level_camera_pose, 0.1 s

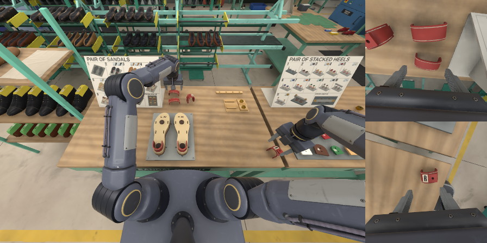R 434 528 216, -2 100 0, 35 1 -94, 62. L -58 554 642, 0 95 30, -100 0 1, 88. Base. Head 0 56. Camera 626, 0 83 56, 100 0 0
R608632304498600500535501406062 L485639410500595530400500501088 B500500500 E500500

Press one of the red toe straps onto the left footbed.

R614633304500600500537500407062 L485639411500595531400500501088
